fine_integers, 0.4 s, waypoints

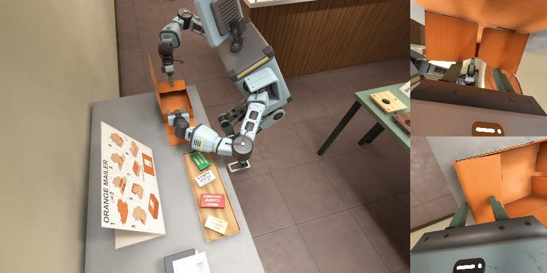R 503 -95 86, -1 30 -95, -1 95 30, 50. L 513 142 83, 3 -95 -30, 100 1 5, 68. Base. Camera 563 1036 1000, -15 -59 -80, -97 23 1
50315,-9540,8590,181,-30990,-4763,4960,51330,14188,8307,14384,14051,-9981,6785,0,0,0

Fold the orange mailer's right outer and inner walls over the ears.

50447,-9932,5548,306,-31789,-231,4677,50783,14057,6543,14563,14499,-10381,6658,1,8,3
